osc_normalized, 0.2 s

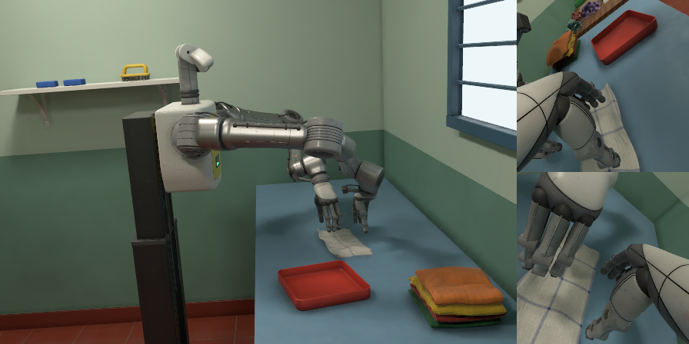R 618 -3 879, 0 1 -100, -1 100 1, 87, tips 10 -1 134, 25 103 136, 6 103 135, -11 104 131. L 497 31 878, 2 0 -100, -27 96 0, 87, tips 10 1 134, 25 -103 136, 7 -103 135, -11 -103 132. Base. Camera 312 -1725 1482, -2 98 -22, 100 1 -7

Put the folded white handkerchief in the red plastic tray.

[-0.034, 0.126, -0.040, -0.003, -0.005, 0.074, -0.68, 0.000, 0.000, 0.000, 0.000, 0.000, 0.000, 0.000, 0.000, 0.000, 0.000, 0.000, 0.000, 0.013, -0.048, -0.034, -0.008, -0.027, -0.075, -0.68, 0.000, 0.000, 0.000, 0.000, 0.000, 0.000, 0.000, 0.000, 0.000, 0.000, 0.000, 0.000, 0.000, 0.000, 0.000]
